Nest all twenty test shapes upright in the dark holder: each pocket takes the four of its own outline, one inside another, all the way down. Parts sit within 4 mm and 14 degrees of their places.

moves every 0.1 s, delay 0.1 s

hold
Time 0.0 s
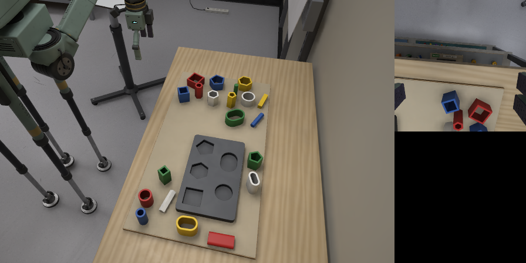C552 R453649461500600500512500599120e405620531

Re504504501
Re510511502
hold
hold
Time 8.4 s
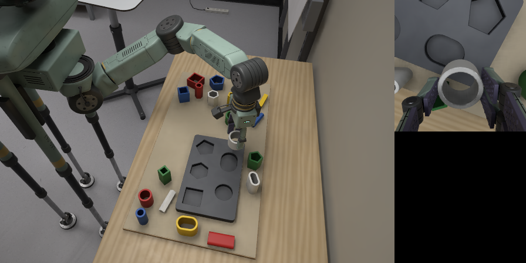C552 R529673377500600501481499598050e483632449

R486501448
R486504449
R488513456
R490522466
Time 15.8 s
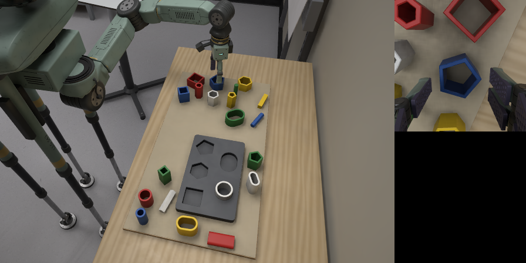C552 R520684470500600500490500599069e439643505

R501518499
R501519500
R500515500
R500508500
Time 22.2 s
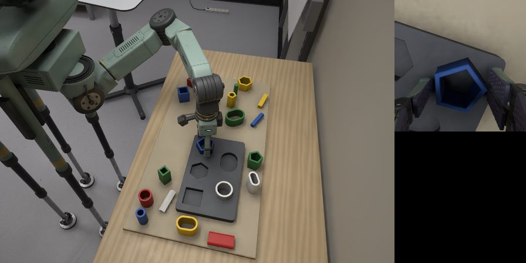C552 R507691389500600500490500599067e474637473

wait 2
R500491500
R501482502
R507478509500498500500
R514479517500496500500
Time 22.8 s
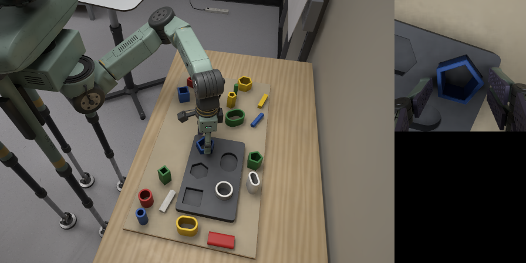C552 R507686390500600500490500599067e473635473

R523487528500494500500
R530495537500491500500
R533500541500489501500
R534502542500489500500
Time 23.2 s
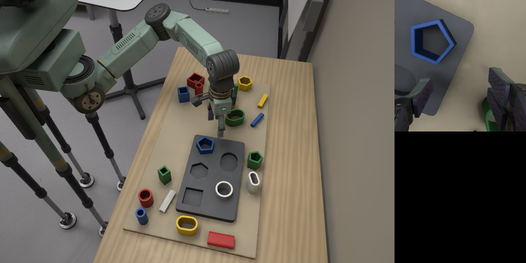C552 R518681403500600500478500598067e470634477

R532504539500490500500
R529505536500491500500
R521508526
R513509516501498499500
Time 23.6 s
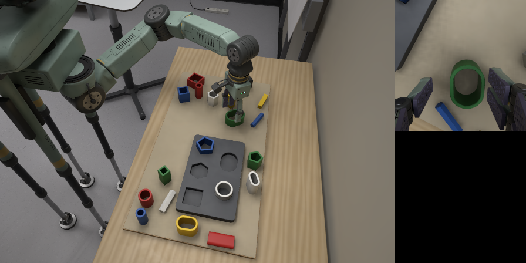C552 R532683420499600499465501594067e468638481

R506506507
hold
hold
hold
hold
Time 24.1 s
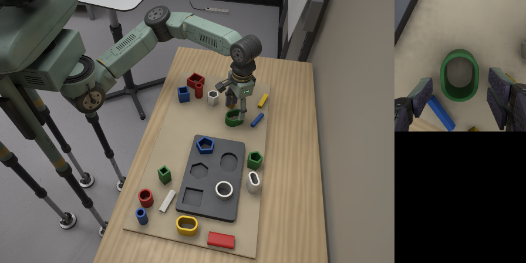C552 R534685422500600500464500593067e468639482

R500509499500500500495
R501517499500501500500
R501518499e500505502
R500514499
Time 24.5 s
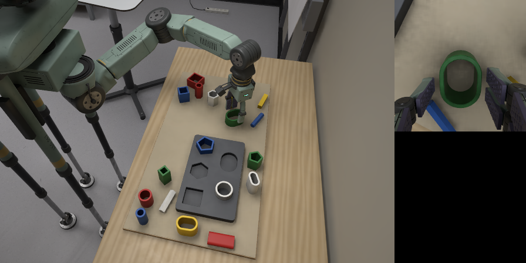C552 R535689422500600500465500594062e468641482

R499507500
hold
hold
hold
R500500500500500500482
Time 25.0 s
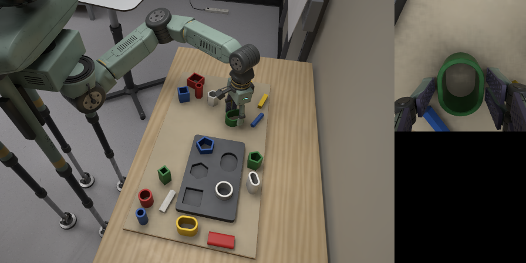C552 R534692422500600500465500594062e468642483

hold
hold
hold
hold
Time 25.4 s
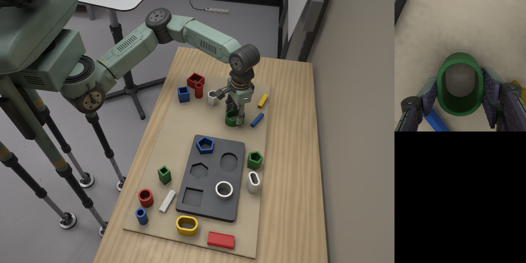C552 R534692422500600500465500594051e468642483

hold
hold
R500500500500500500490
hold
hold
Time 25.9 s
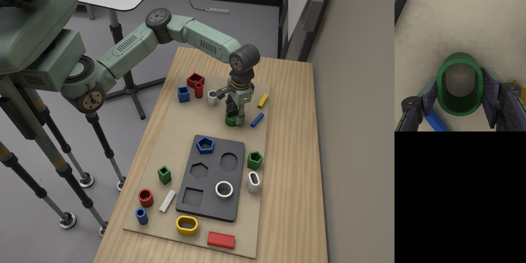C552 R534692422500600500465500594051e468642483

hold
hold
R500493499
R500485496500499500500
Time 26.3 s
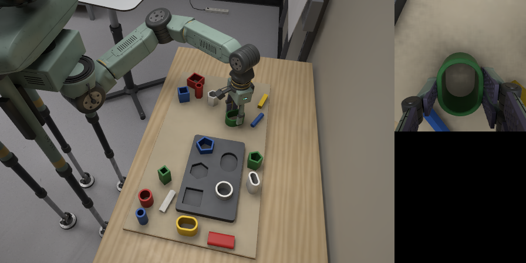C552 R534692422500600500465500594051e468642483

R498481488500494500500
R496483478500488500500
R495488470500483500500
R495493467500479500500
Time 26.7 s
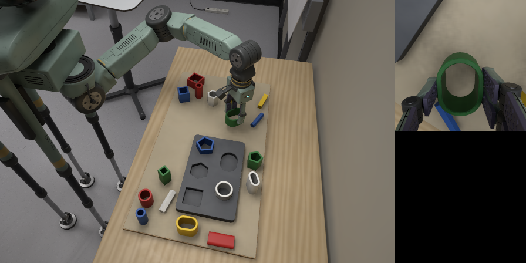C552 R533684415500600500453500588051e469637479

R494496465500477500500
R494497464500476500500
R494498465500476500500e513500481
R494498465499476500500e514504481
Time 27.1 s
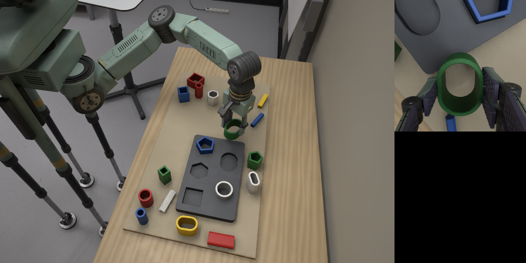C552 R530683400500600501425500566051e473633470

R494499464499476500500e511498479
R494499465500477500500e510495477
R494499465500479500500e513505478
R495502468500482499500e513508479
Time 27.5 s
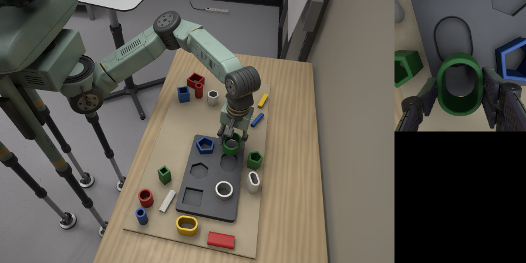C552 R527682384500600500406500535051e479632461

R496506476500489500500
R497507484499495500500
R499504493
R500501498
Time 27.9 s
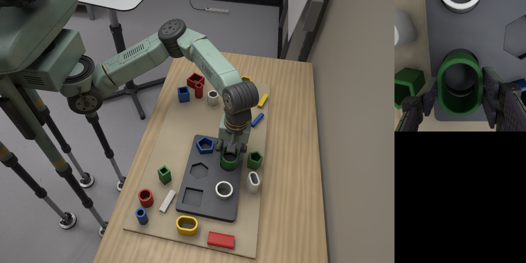C552 R526684374500600500402500522051e483635453

R500500500500500500500
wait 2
R499502500
R499504500501499500500
R499506501
